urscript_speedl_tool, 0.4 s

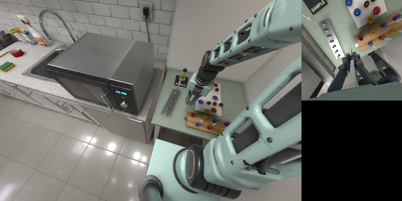R 225 527 321, 0 100 0, 85 0 -53, 11. Camera 722, 0 85 53, 100 0 0

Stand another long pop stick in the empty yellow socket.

speedl(in_tool([0.079, 0.205, 0.009, 0.00, 0.00, 0.00]), a=5)
rq_move(241)
